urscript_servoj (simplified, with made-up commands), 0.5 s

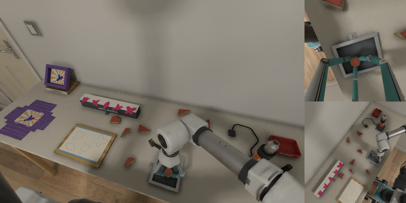R joints 6 116 14 134 -69 74 -83, 376 -272 26, 0 0 -100, 64 -76 -1, 28, tips 0 -20 199, 17 11 199, -18 11 199. Torso joints 153. Base. Camera 123 -298 721, 67 22 -71, 27 -96 -4
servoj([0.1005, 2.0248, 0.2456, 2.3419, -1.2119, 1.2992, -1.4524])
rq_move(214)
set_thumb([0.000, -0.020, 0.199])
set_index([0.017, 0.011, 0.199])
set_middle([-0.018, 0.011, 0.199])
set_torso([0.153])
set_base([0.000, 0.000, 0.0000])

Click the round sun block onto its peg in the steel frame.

servoj([0.0995, 2.0250, 0.2455, 2.3428, -1.2130, 1.2976, -1.4511])
rq_move(173)
set_thumb([0.000, 0.024, 0.178])
set_index([-0.036, -0.020, 0.165])
set_middle([0.036, -0.021, 0.164])
set_base([0.000, 0.000, -0.0001])
